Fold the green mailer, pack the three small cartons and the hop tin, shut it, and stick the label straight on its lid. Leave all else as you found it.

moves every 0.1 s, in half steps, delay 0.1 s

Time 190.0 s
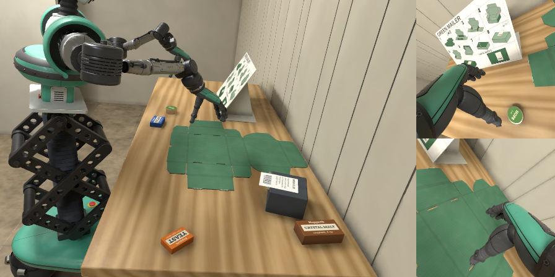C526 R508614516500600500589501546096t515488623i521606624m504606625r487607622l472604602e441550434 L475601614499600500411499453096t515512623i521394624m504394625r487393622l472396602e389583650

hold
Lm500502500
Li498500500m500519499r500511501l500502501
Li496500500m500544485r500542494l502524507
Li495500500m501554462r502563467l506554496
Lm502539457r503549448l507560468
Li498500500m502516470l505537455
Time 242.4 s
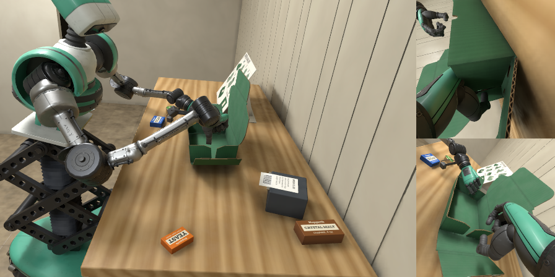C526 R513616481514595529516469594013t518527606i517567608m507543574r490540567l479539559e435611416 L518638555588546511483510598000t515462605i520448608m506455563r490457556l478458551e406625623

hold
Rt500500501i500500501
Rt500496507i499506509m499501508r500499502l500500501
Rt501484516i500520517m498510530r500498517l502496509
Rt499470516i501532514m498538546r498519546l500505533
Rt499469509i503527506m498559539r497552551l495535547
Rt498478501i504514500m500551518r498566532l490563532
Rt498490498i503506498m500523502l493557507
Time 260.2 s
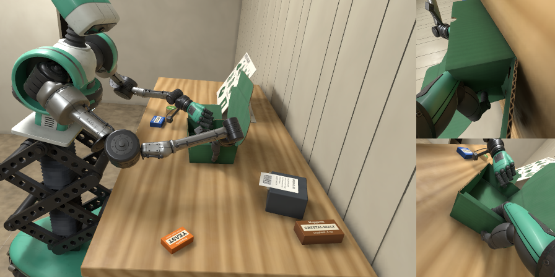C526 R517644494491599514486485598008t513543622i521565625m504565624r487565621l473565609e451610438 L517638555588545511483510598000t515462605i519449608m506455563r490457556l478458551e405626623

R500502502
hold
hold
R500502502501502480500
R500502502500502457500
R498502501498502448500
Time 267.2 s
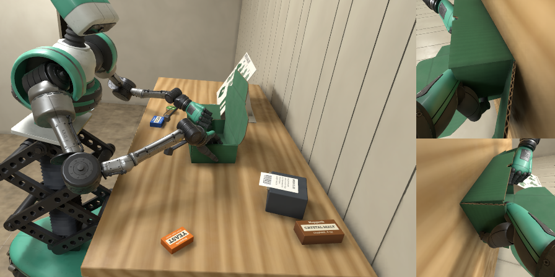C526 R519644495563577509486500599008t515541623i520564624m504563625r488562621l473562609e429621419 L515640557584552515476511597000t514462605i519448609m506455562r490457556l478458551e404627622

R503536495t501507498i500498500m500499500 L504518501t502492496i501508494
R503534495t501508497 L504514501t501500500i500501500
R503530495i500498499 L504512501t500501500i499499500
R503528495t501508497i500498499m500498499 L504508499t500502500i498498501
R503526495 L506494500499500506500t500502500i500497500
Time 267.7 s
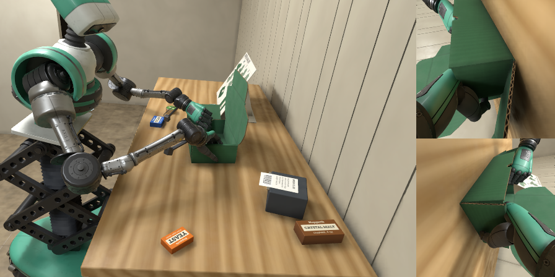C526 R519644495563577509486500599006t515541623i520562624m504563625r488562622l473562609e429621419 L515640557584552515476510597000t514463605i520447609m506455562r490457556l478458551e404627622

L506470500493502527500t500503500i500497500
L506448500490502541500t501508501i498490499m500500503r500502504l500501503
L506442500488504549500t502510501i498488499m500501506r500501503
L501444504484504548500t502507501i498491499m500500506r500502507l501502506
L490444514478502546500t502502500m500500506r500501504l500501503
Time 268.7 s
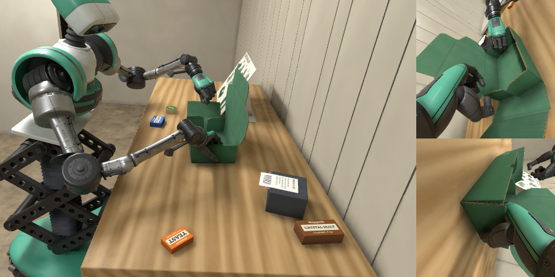C526 R519643495564576510485499599006t516542623i520563624m504563624r488562622l473562609e429621419 L505616566534592483466529590012t517473606i518434608m506457574r490459565l478460558e416613629

Lr500501501
L501502502
Lr500500501l500501501
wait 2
L504502499
L504504499
L505504497
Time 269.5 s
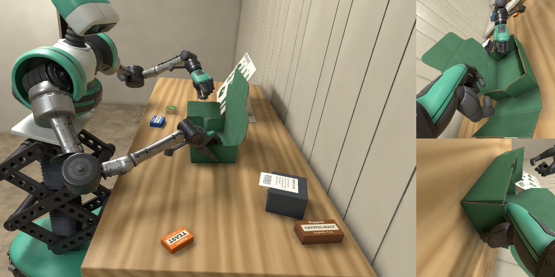C526 R519643495564577510484499599006t516542623i520563624m504563624r488562622l473562609e429621419 L504615567531593480464531588013t517473606i518434608m506457574r490460566l479461560e415612630

hold
L504502499
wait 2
Lt501502504i499496506m500500504r500500501
Lt501512514i499484515m499497520r500502512l501501504
Lt500525517i501470516m498477541r498488541l501499526
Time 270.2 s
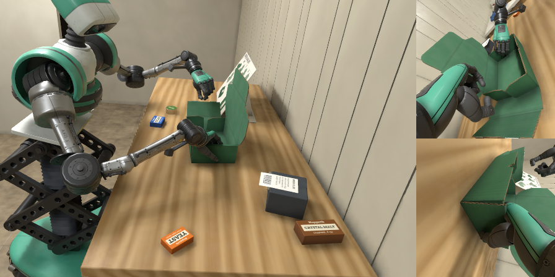C526 R519644495564577510484499599006t516542623i520563624m504563624r488562622l473562609e429621419 L504615567531593480464531588016t518474609i517431612m506457577r490460567l479461560e415613630

Lt499533512i503468508m498445544r497461552l497476546
Lt500526503i505480501m499448527r497436538l492441538
Lt498513499m500466507r500453515l492439514
Lt498506499i502498500m500484500r501477501l497466497
Li500499500r500488498l500488495
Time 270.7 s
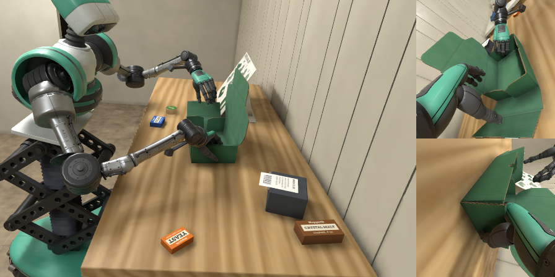C526 R519644495564577511484499599006t516542623i520563624m504563624r488562622l473562609e429621419 L504615567531593480465531588096t517510623i521395624m504400625r488402624l472404607e415613629

Ll500494497
L502502515496498501500t500491501i500504501m500506499r500501499l500504502
L499502555486496499500t500486501i500509501m500511499r500511499l500509504e462510511
L496504592476494496500t500485501i500514501m500512500l501510504
L496504608474492496500t500487500i500512500m500512500r500511500l501509503
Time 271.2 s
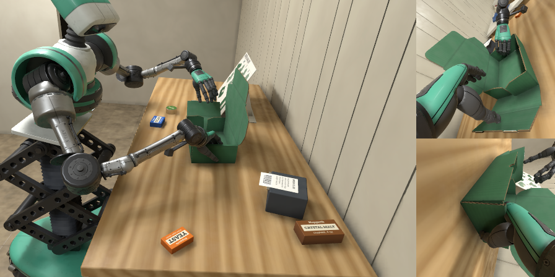C526 R519644495563577511484499599006t516542623i520563624m504563624r488562622l473562609e429621419 L504615572532592476463535586088t515504624i521400625m504401625r488400622l472404606e412613631

L499510605474492496500t500494500i500511500m500511500r500511500
L499524595476494496500t500496500i500504500m500505500r500505500l500504501
L501546581481494495500t500498500i500499500m500500501r500504500
L504568561485494494500t500493500i500501500m500500501
L507578529485496494500t499500500i500499500
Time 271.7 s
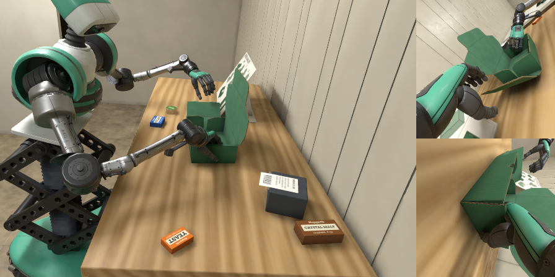C526 R519644495564577511484499599006t516542623i520563624m504563624r488562622l473562609e429621419 L503619597539583459461555574064t515492624i521413626m504413625r488413621l473413609e400619631

L510572486485500492500t500497500i500503500m500502499
L512552453483504492500t500502500m500502499
L513518439480504489500
L515486438478506488500
L513468439480508489500
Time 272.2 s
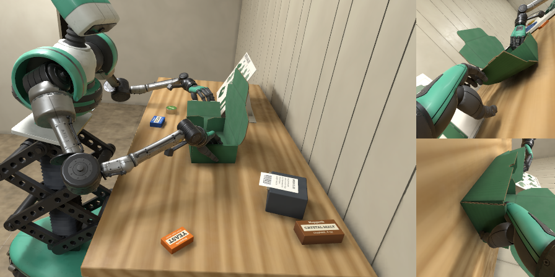C526 R519644495564577510484499599006t516542623i520563624m504563624r488562622l473562609e429621419 L505633593545571446466569564059t515490624i521415626m504416625r488415622l473413609e398630621

L513464439483508492500
L514466435489508495500
L515472432496510499500
L515480430500510500500e525498492
L515486430500508498500e525498490
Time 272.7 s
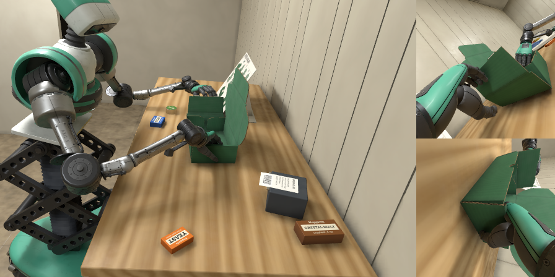C526 R519644495564576511484499599006t516542623i520563624m504563624r488562621l473562609e428621419 L508623574544561434476578557059t515490624i521416626m504416625r488415622l473413609e406633614

L517490432501506494500
L518496434504504493500
L513512437510498494500
L510526445519492497500
L505536454534490502500
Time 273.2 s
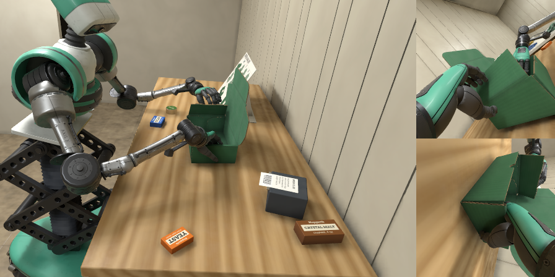C526 R519644495564576511484499599006t516542623i520563624m504563624r488562621l473562609e428620419 L511622558544562435481577561059t515490624i521416626m504416625r488415622l473413609e410634610

L504538466546490505500
L503536478550492506500
L503532486548494506500
Rr500499500 L502524492540496506500
L503514497526498504500t502498500
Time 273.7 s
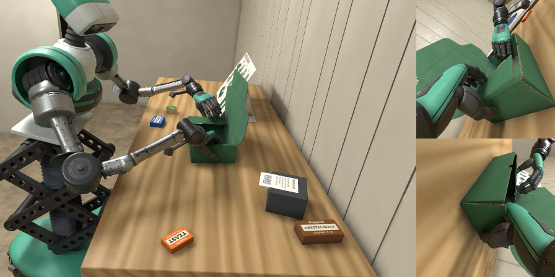C526 R519644495564576510485500599006t516541623i520562624m504562624r488562621l473562609e429621419 L512632552546584470473545585061t514492624i521415625m504416625r488415622l473413609e414627618

L502508499512500503500
hold
L502504499501500502500t499500500
Li501500499
hold
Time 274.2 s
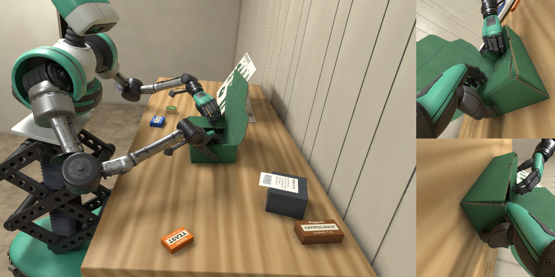C526 R519644495564576510485500599006t516541623i520562624m504562624r488562622l473562609e429621419 L511633552544587477472538588060t515490624i521415625m504416625r488415622l473413609e415626618

L504504499t500495500i501500500m500504500r500504500l500504500
L506502500499504506500i500500501m500505500r500505500
Rr500498499 L506504500500508510500t500495500r500505500l500504500
L507508498505510514500i500504500m500501500r500504500l500503500
L505512497510510517500t500493500i500506500
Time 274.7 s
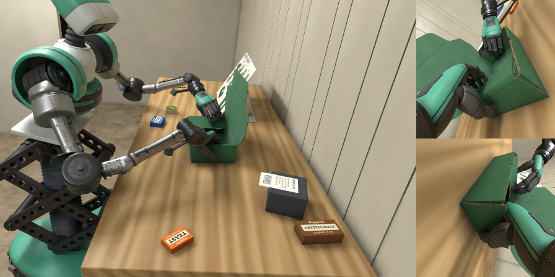C526 R519644495564576510485500599006t516541623i520562624m504562624r488562621l473562609e429621419 L512633552538589476474535590055t515487624i521415625m504419625r488421622l473419609e418625617

Rr500499500 L503512497512510517500m500501500r500502500l500502500
L501514496512510517500t501493500i500504500m500502500r500502500l500502500
L501516494512510517500i500504500r500502500l500502500
L501516494510510517500t502493499i500504500m500502500r500502500l500502500
L501516494510510517500i500504500m500502500r500502500l500502500
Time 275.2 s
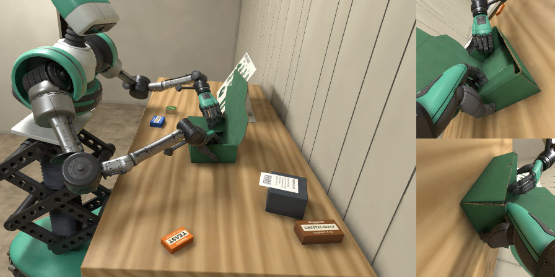C526 R519644495564576509485500599006t516541623i520562624m504562624r488562622l473562609e429621419 L511636553521596483478522595048t514484624i521420625m504421625r488424622l473422609e426620615

L501518494512510517500t502493499m500503500r500502500l500502500
L501516494511508515500t502492500i500504500
L501516494511506515500t502490499i500504500m500503500r500502500l500502500
L500516494511506513500t502488499i500505500m500503500r500503500l500502500
L501516494512506511500t503487498i500505499m500504500l500503500
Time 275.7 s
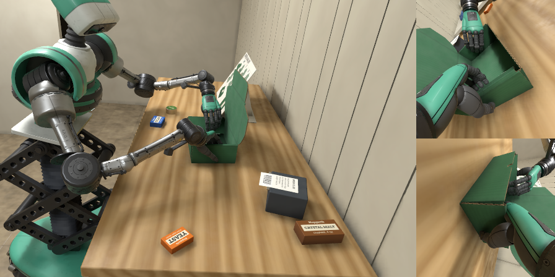C526 R519644495564576509485500599006t516541623i520562624m504562624r488562622l473562609e429620419 L510639553507599492483509598041t513481624i520425625m504425625r488427622l472425609e433617612

L501516494510506511500t503486498i500505499r500503500
L500516494509506513500t503485497i500505499m500504499l500503500
L500518494509506513500t503484497i500505499r500502500
L501516494510504511500t504483497i501505500m500503500r500502500l500502500
L500514492508504510500t504483497i500505500m500503500
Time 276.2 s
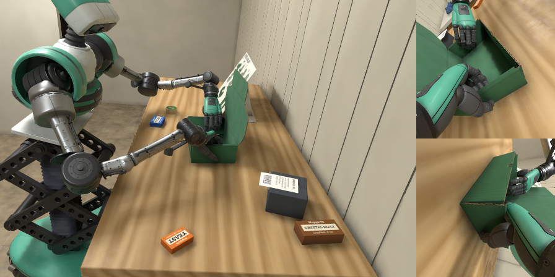C526 R519643495564576509485500599006t516541623i520562624m504562624r488562622l473562609e429621419 L509642554498600500487500599031t514476623i520430624m504429624r488430622l472428609e437615609

L500512492504504507500t503482496i500505500m500503500r500502500l500502500
L501512494t503481495i500506499m500504499r500503500l500503500
L501512494501500502500t503480494
L501514494t503480494i500506498
L501514494501500502500t503480494i500506498
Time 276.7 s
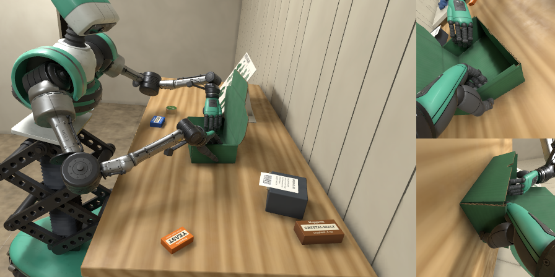C526 R519644495564576510485500599006t516541623i520562624m504562624r488562622l473562609e428621419 L509643554494600504488495599024t515472623i521434624m504433624r488434622l472432609e439613608

Lt503480494i500506498m500503499
L501512496498500501500t503480494i500507498
L500512498494500500500t503479493
L500510498490500500500t503477493i500510498m501505499r500502500l500502500
L500510500488500499500t503477493m501506499
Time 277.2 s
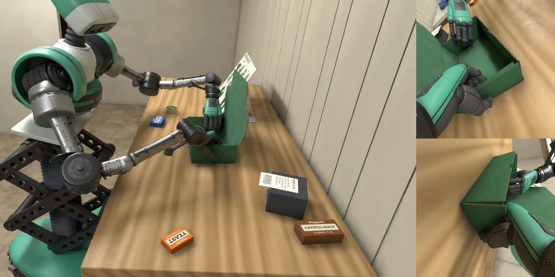C526 R519644495564576510485500599006t516541623i520562624m504562624r488562622l473562609e428621419 L509643555494600501488498599020t515469622i521434624m504434624r488434622l472432609e438614608

L500510500487502501500t503477492i500512496
L500508500487502501500i499513496m500507498r500505498
L500508498488500499500m500507497r500506498
L500508500488500499500t503480493
L500506500488500499500t504481494r500504499
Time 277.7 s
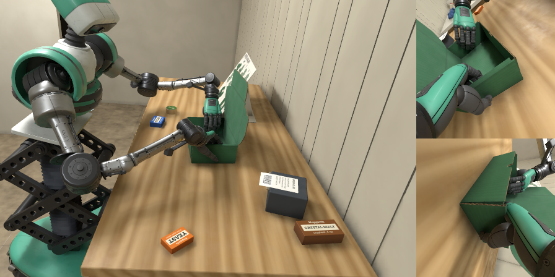C526 R519644495564576510485500599006t516541623i520562624m504562624r488562622l473562609e428621419 L508643556494600492488507599015t514465621i520435624m504435624r488436621l472434609e436615609

L502506500488500499500t504482494
L502506500488500499500m500506497
hold
Lt503484494i500513495
Lm500507497
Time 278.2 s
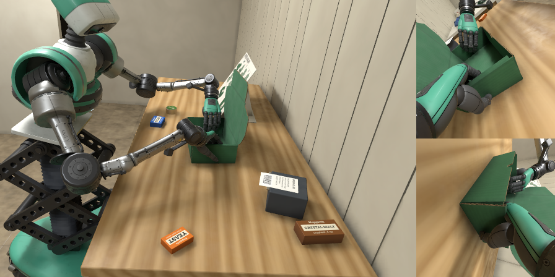C526 R519644495564576510485500599006t516541623i520562624m504562624r488562622l473562609e428621419 L508643556495599484489515598013t515463621i520435624m504435624r487436622l472434609e434617610

Lt503485495
hold
hold
L503508497510498500500t503488497i500510497m501505498
L503508495522496503500t503494499i500507498m501504498
L504510493528496505500t502498500i500505499m500503499r501503499
